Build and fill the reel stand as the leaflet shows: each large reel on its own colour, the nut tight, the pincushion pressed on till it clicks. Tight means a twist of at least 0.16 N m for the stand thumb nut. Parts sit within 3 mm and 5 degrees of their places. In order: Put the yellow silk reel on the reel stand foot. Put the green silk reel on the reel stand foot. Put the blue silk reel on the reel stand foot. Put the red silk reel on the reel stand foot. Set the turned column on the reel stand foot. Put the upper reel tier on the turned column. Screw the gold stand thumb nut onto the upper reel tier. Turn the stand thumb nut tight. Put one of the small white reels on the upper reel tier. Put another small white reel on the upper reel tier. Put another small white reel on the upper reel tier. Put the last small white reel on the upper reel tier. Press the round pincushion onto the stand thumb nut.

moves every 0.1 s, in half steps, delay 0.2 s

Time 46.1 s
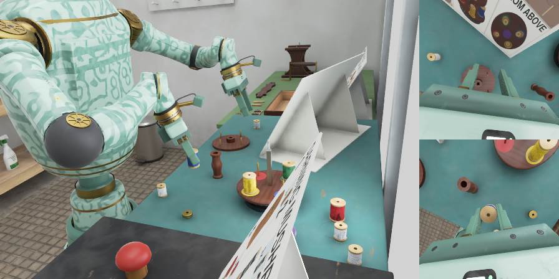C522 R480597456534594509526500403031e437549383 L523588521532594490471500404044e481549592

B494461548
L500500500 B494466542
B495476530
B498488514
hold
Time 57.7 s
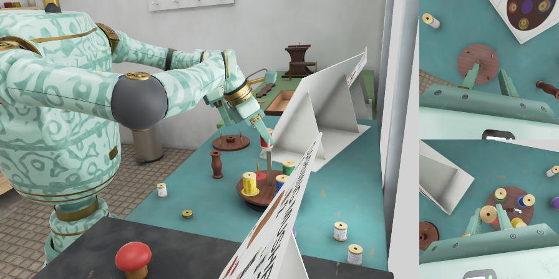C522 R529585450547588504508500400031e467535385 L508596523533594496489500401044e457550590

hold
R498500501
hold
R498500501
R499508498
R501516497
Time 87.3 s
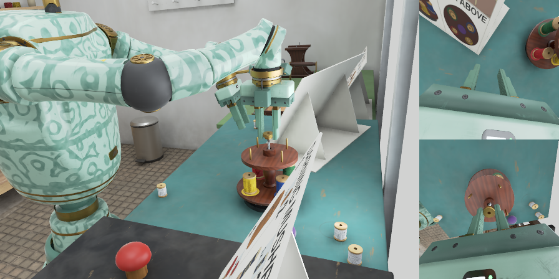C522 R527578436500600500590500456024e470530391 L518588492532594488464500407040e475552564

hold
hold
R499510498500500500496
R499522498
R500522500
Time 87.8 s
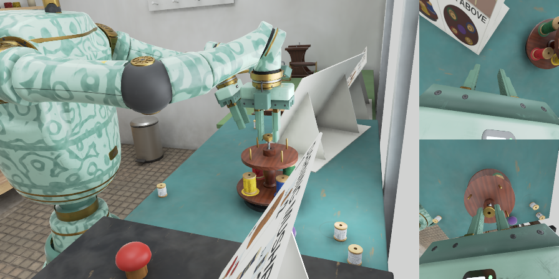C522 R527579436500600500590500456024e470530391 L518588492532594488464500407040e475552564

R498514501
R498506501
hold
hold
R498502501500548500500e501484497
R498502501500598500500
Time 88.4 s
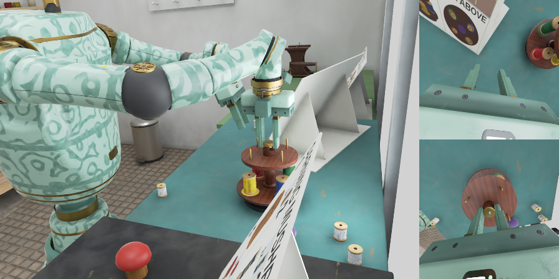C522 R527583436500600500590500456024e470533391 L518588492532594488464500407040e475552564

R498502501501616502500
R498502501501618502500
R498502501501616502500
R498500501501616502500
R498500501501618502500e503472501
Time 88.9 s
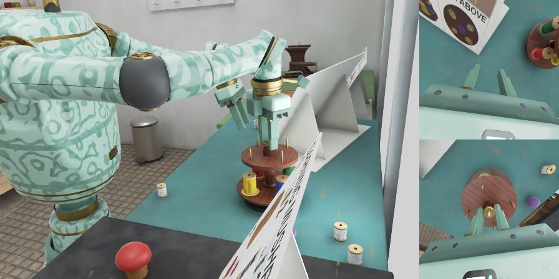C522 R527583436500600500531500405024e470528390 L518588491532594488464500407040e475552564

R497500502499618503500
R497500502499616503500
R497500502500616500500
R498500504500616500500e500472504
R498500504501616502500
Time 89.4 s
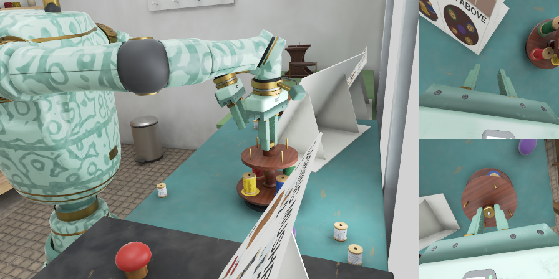C522 R527583436500600500428500430024e470521390 L518588491532594488464500407040e475552564

R498500504501616502500
R498500504501618502500
R498500504501616502500e500472512
R498500504501616502500
R498500504501616502500
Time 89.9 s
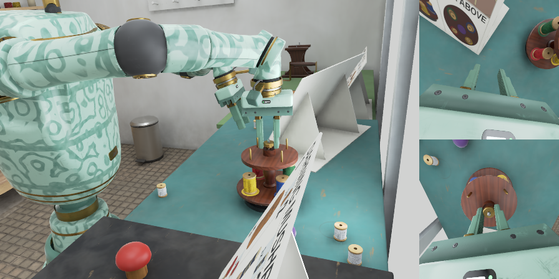C522 R527583435500600500406500533024e470515392 L518588491532594488464500407040e475552564

R498500504501616502500
R498500504501616502500
R498500504501618502500e498492504
R498500504501618502500e497498499
R498500504501616502500e498498501
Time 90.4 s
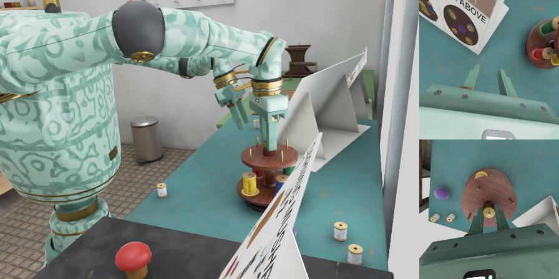C522 R527583435500600500475500597024e470508395 L518588491532594488464500407040e475552564

R498498504500616500500e501500502
R498498504500618500500e499500498
R498498504503618501500e499498498
R498498504503608501500
R498498504500566500500
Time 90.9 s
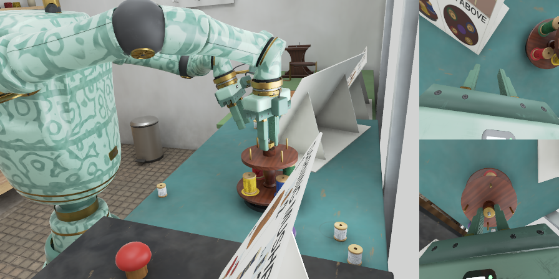C522 R527583435500600499583500556024e470507395 L518588491532594488464500407040e475552564

R498498504500524500500
hold
hold
R498498504500498500512
R498496504500492500500
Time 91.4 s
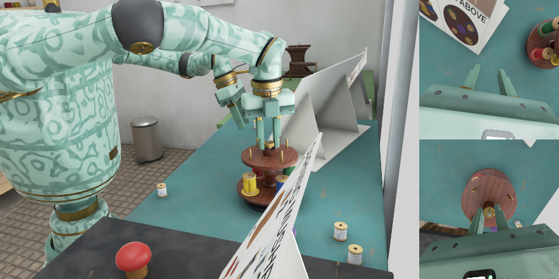C522 R527583435500600500600500507024e470506396 L518588491532594488464500407040e475552564

R498494501500454500500
R498494497500412500500
R501496497502392499500
R499498498500390500500
R499498498499392498500
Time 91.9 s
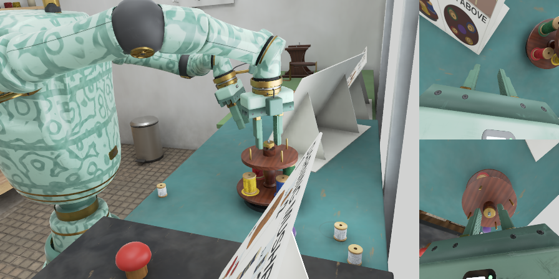C522 R526582436500600500592500539036e470508394 L518588492532594488464500407040e475552564

R498498501499390498500
R498500501500392500500
R500500500500390500500
R500500500499390498500e500520496
R499500498499390498500
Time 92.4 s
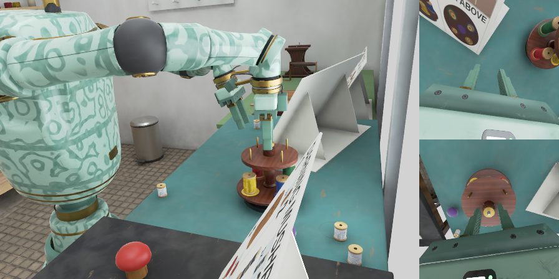C522 R526582436500600500522500598036e470516391 L518588492532594488464500407040e475552564

R497500499500392500500
R500498500500392500500
R500498500499392498500
R497500499499392498500
R497500499500390500500
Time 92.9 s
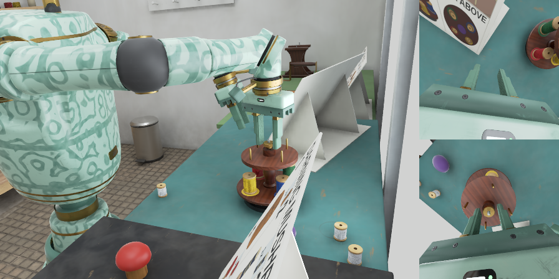C522 R527582436500600500420500561036e470522390 L518588492532594488464500407040e475552564

R500500500500390500500
R500500500501390497500
R500498500501390497500e499514498
R497498499499392498500
R498500501499390498500
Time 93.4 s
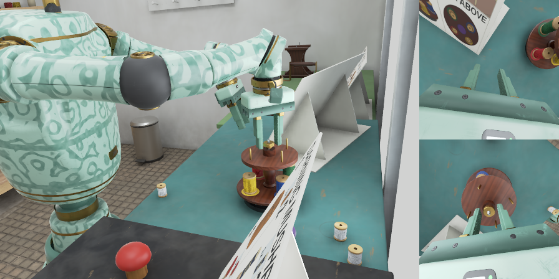C522 R527582436500600500404500472036e470529390 L518588492532594488464500407040e475552564

R500500500500390500500
R500500500500390500500
R498500501499392498500
R498498501499390498500
R499498498500390500500
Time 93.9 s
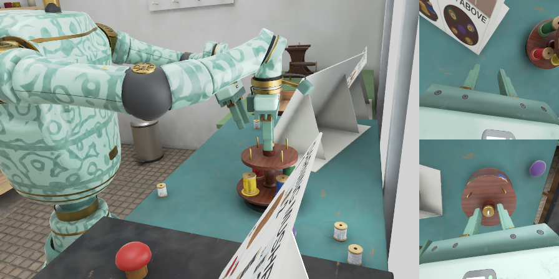C522 R527582436500600500475500403036e470534391 L518588492532594488464500407040e475552564

R499500498500398500500
R499500498502436499500
R498500501
R498498501500498500500
hold
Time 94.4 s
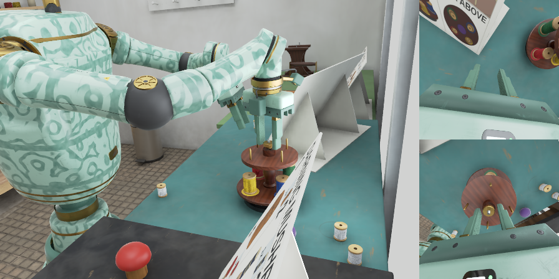C522 R527582436500600500568500427036e469538392 L518588492532594488464500407040e475552564

R500498500499500498484
hold
hold
hold
hold
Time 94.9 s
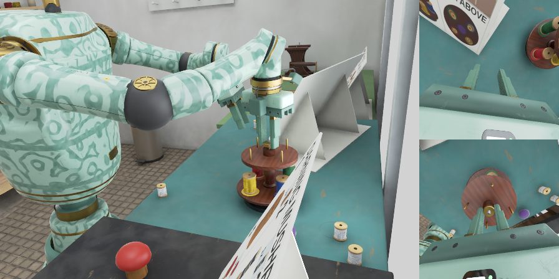C522 R527582436500600500569500428024e469538392 L518588492532594488464500407040e475552564

hold
R499500498500550500500
R499500498501600502500
R500500500501616502500
R500500500500616500500
R499500498498618501500
R499500498499618503500
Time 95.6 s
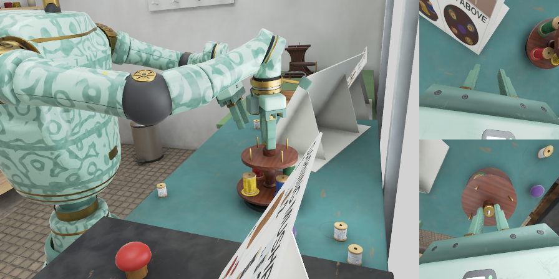C522 R526582436500600500507500400024e469536391 L518588492532594488464500407040e475552564

R499500498501618502500
R499500498500618500500
R499500498498618501500
R499500498499618503500e502470499
R499500498501620502500
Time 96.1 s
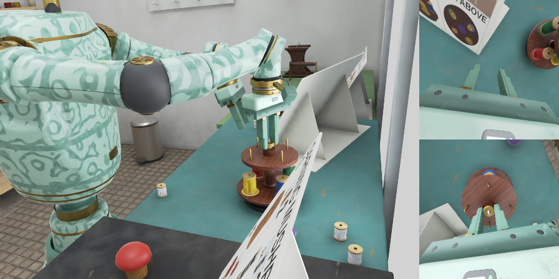C522 R527582436500600500414500449024e470530390 L518588492532594488464500407040e475552564

R499500498500618500500
R497500499499618503500
R497500499499616503500
R497500499499616503500
R497500499501618502500
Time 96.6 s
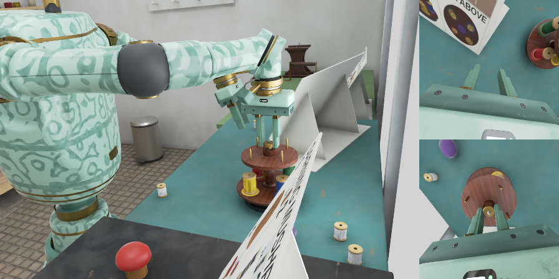C522 R527582436500600500417500555024e470523390 L518588492532594488464500407040e475552564

R497500499501618502500e500470504
R496500500501616502500
R496500500501618502500
R497500502501616502500
R497500502501616502500
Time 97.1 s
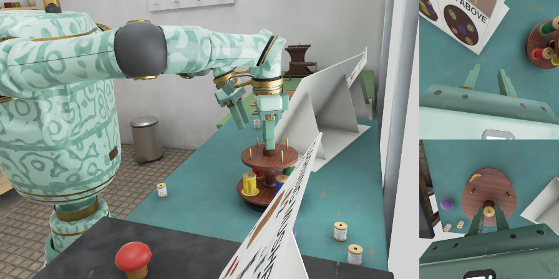C522 R527582435501600500502500600024e470516391 L518588492532594488464500407040e475552564

R497500502501616502500
R497500502501618502500e501470516
R497500502501610502500
R497500502501568502500
R497500502500524500500
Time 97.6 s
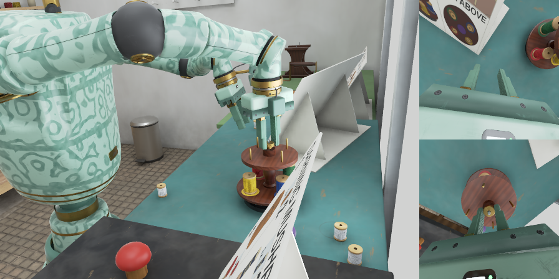C522 R527582435500600500594500533024e470509394 L518588491532594488464500407040e475552564

hold
hold
R498500504500498500512
hold
hold
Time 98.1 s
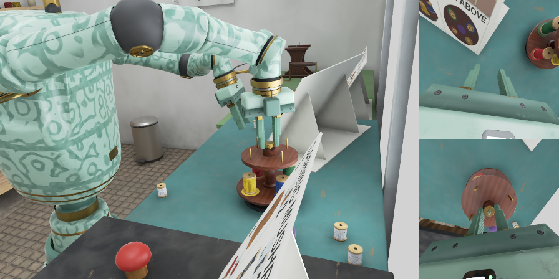C522 R527582435500600500599500513024e470507395 L518588491532594488464500407040e475552564

hold
R499498498500492500500
R497498499500452500500
R498500501500412500500
R499500498500394500500
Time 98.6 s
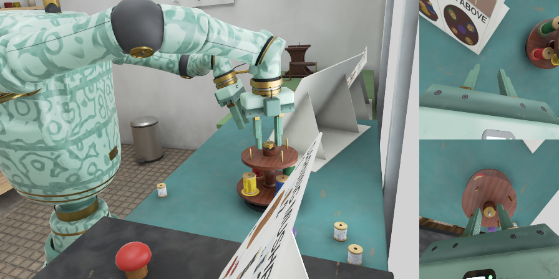C522 R527582436500600500598500521036e470507395 L518588492532594488464500407040e475552564

R501500497499390498500e501522490
R500500500499390498500
R498500501500388500500
R499498498500388500500
R499500498499390498500
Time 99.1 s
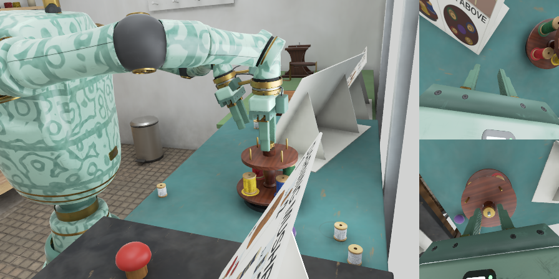C522 R526583436500600500535500594036e470513392 L518588492532594488464500407040e475552564

R498500501499390498500
R498498501500392500500
R500498500500390500500e499518498
R499500498499390498500
R499500498499390498500
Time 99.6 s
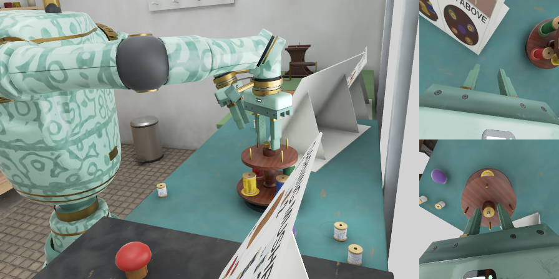C522 R526583436500600500436500577036e470521390 L518588492532594488464500407040e475552564

R500500500500388500500
R500500500500390500500
R498500501499390498500
R497500499501390497500
R497498499502390499500
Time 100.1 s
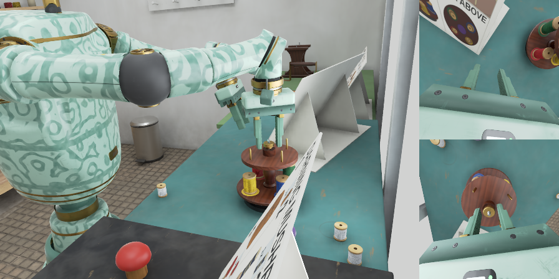C522 R527583436499600500402499483036e470527390 L518588492532594488464500407040e475552564

R500498500499390498500
R500500500499390498500
R498500501500390500500
R500500500499390498500e498512504
R500500500499388498500
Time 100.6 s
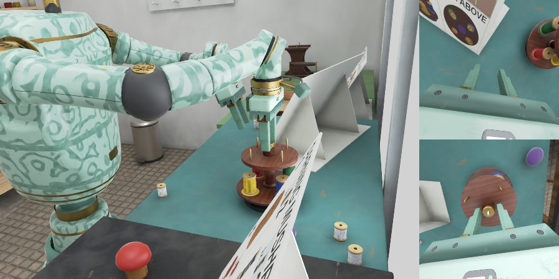C522 R526583435500600500465500406036e470533391 L518588492532594488464500407040e475552564

R498498501500388500500
R497500499500390500500
R499500498502396499500
R499498498502436499500
R498498501499476498500
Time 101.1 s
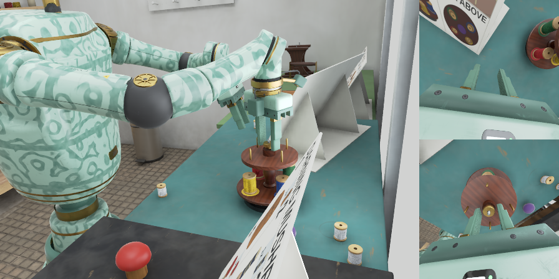C522 R526583436500600500556500417036e469537392 L518588492532594488464500407040e475552564

hold
hold
R499500498500502500484
hold
hold
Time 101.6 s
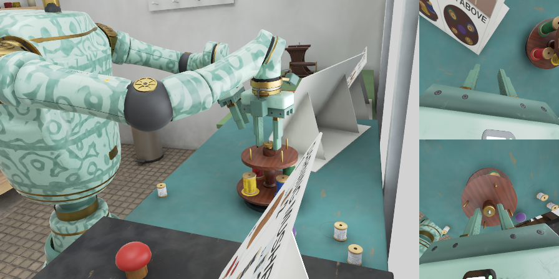C522 R526583436500600500577500437036e469539393 L518588492532594488464500407040e475552564

hold
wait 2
R500500500500546500500
R500500500501594502500
R500500500501608502500
R500498500500608500500
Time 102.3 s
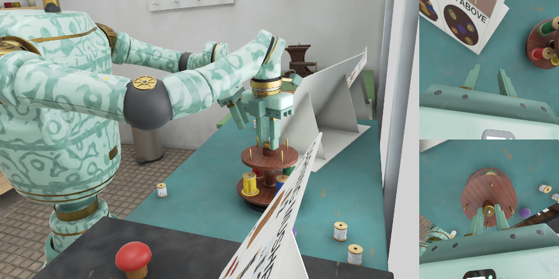C522 R526583436500600500567500426024e469538392 L518588492532594488464500407040e475552564

R500498500500610500500
R502498499500610500500
R501498497500610500500
R501498497500610500500
R501498497501612502500
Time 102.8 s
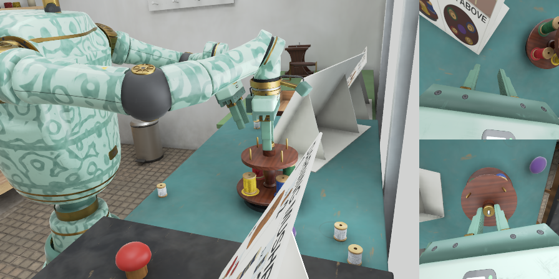C522 R526583436500600500461500408024e470533391 L518588492532594488464500407040e475552564

R501498497501612502500
R501498497498612501500
R498498497498610501500
R498498497498610501500e502470499
R498498497499610503500
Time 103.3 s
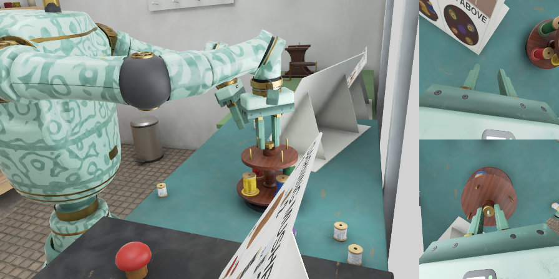C522 R527583436500600500401500488024e470528390 L518588492532594488464500407040e475552564

R498498497501612502500
R496498498501612502500
R496498498499610503500
R497498499499612503500
R497498499498612501500
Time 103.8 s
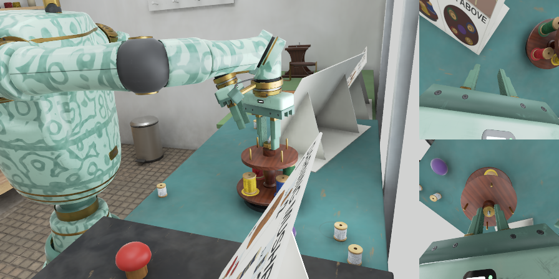C522 R527583436500600500440500580024e470522390 L518588492532594488464500407040e475552564

R497498499500610500500e498468504
R497498499501610502500
R498498501501612502500
R498498501500610500500
R498498501500610500500
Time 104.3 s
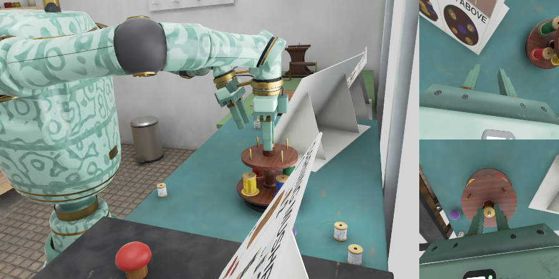C522 R527583435500600500540500591024e470515392 L518588492532594488464500407040e475552564

R498498501501610502500
R498498501501602502500e500472514
R498498501500564500500
R498498501500524500500
hold
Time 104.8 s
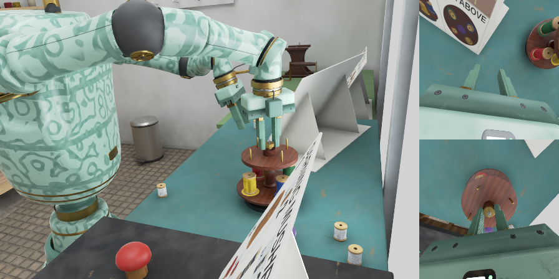C522 R527583435500600501598500518024e470508394 L518588491532594488464500407040e475552564

hold
R498498501500500500512
hold
hold
hold
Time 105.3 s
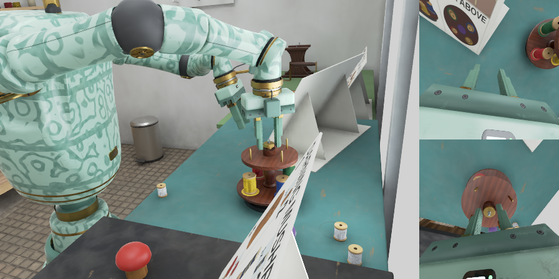C522 R527583436500600500599500513036e470507395 L518588492532594488464500407040e475552564

R499500498500474500500
R499500498499428498500
R499498498499398498500
R499498498500390500500
R497500499500388500500
